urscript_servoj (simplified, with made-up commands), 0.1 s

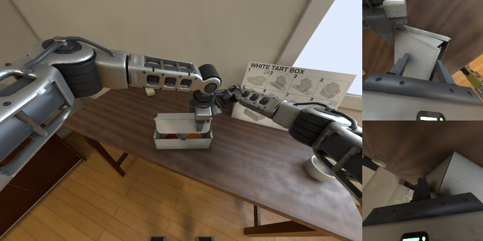R joints 69 24 -83 47 -51 57 -127, 597 -75 67, 11 77 -63, -76 -34 -56, 0. L joints 96 -1 -104 79 87 -75 -9, 468 -71 134, 21 0 -98, -98 -2 -21, 68. Torso joints 470. Base. Head 0 46. Camera 120 0 494, 70 0 -72, 0 -100 0
right: servoj([1.1976, 0.4238, -1.4418, 0.8209, -0.8883, 0.9880, -2.2151])
right: rq_move(255)
left: servoj([1.6750, -0.0093, -1.8220, 1.3736, 1.5182, -1.3040, -0.1529])
left: rq_move(97)
set_torso([0.470])
set_base([0.000, 0.000, 0.0000])
set_head([0.0003, 0.7994])

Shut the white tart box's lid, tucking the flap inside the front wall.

right: servoj([1.1971, 0.4205, -1.4411, 0.8148, -0.8872, 0.9915, -2.2175])
left: servoj([1.6555, -0.0260, -1.8652, 1.3501, 1.5108, -1.2686, -0.1530])
left: rq_move(87)
set_base([0.000, 0.000, 0.0001])
